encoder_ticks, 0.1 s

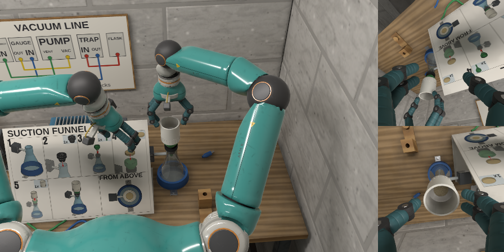R joints 155 57 -117 92 -46 81 144, 481 -122 265, 2 2 -100, 6 100 2, 62, tips 0 -40 145, 12 39 147, -12 39 147. L joints 134 55 -59 115 -67 94 154, 355 13 320, 26 -19 -95, 55 84 -1, 68, tips 0 43 146, 12 -42 147, -12 -42 147. Torso joints 432. Base. Camera -432 -133 1097, 73 -4 -68, -5 -100 0
3816,2702,719,3093,1528,2971,3681,62,0,-40,145,12,39,147,-12,39,147,3577,2673,1379,3361,1289,3118,3802,68,0,43,146,12,-42,147,-12,-42,147,432,0,0,2048

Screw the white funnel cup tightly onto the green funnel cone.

3762,2728,808,3039,1500,3049,3442,66,0,-42,145,12,41,146,-12,42,147,3581,2655,1361,3326,1306,3126,3846,68,0,43,146,12,-42,147,-12,-42,147,432,0,0,2048
